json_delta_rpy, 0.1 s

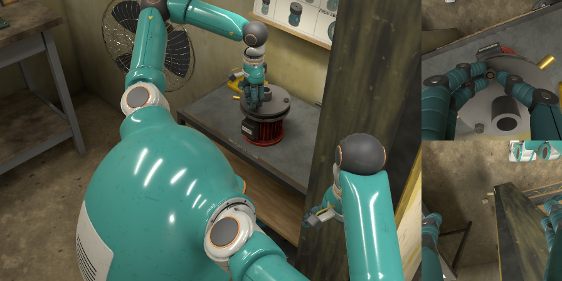R 182 -344 301, 0 0 -100, 0 100 0, 126, tips 0 -75 146, 12 74 147, -12 74 147. L 412 244 178, -1 0 -100, 18 98 0, 10, tips 0 14 146, 12 -15 146, -12 -11 147. Base. Camera -272 -660 1024, 38 64 -66, 85 -53 -3

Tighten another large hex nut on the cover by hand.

{"left": {"position": {"x": 0.5, "y": 0.5, "z": -0.7}, "rotation": {"roll": 0.0, "pitch": 0.0, "yaw": -1.9}, "grip": 0.00}}
